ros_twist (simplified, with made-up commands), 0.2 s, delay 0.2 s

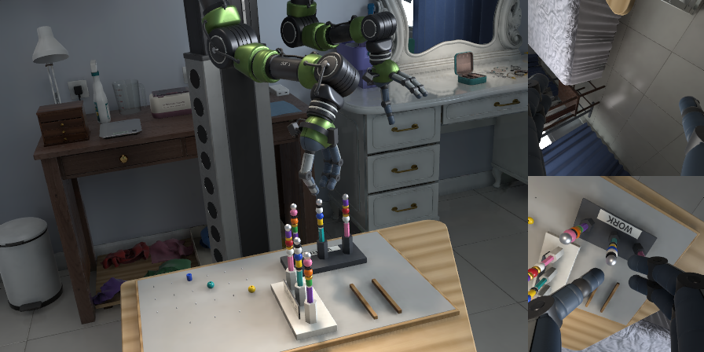R 607 -240 203, 0 0 -100, -18 98 0, 24, tips 0 -21 145, 12 20 146, -12 20 147. L 438 224 246, 65 0 -76, -75 6 -65, 126, tips 0 75 145, 12 -74 147, -12 -74 147. Base. Camera 1452 -957 670, -77 52 -37, 59 81 -9

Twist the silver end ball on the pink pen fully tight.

right_twist: {linear: {x: 0.040, y: 0.089, z: -0.006}, angular: {x: 0.01, y: 0.00, z: 1.00}}
right_gripper: {position: 0.024}
right_thumb: {thumb_x: 0.000, thumb_y: 0.000, thumb_z: 0.000}
right_index: {index_x: 0.000, index_y: 0.000, index_z: 0.000}
right_middle: {middle_x: 0.000, middle_y: 0.000, middle_z: 0.000}
left_twist: {linear: {x: 0.000, y: 0.000, z: 0.000}, angular: {x: 0.00, y: 0.00, z: 0.00}}
left_gripper: {position: 0.126}
left_thumb: {thumb_x: 0.000, thumb_y: 0.000, thumb_z: 0.000}
left_index: {index_x: 0.000, index_y: 0.000, index_z: 0.000}
left_middle: {middle_x: 0.000, middle_y: 0.000, middle_z: 0.000}
cmd_vel: {linear: {x: 0.000, y: 0.000}, angular: {z: 0.00}}
